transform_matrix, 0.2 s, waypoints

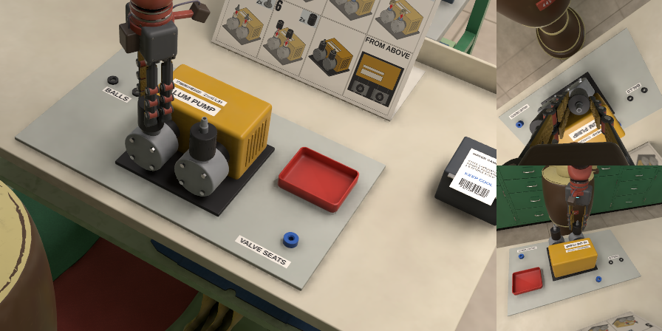R 482 -52 964, 0 0 -100, 48 88 0, 42. Camera -322 -680 1880, 61 33 -72, 55 -83 9
matrix: -0.877 0.480 0.000 0.482 0.480 0.877 -0.003 -0.052 -0.002 -0.002 -1.000 0.964; gripper: 0.042

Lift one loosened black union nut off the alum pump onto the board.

matrix: -0.944 0.329 -0.012 0.481 0.329 0.944 -0.003 -0.052 0.010 -0.007 -1.000 0.966; gripper: 0.033
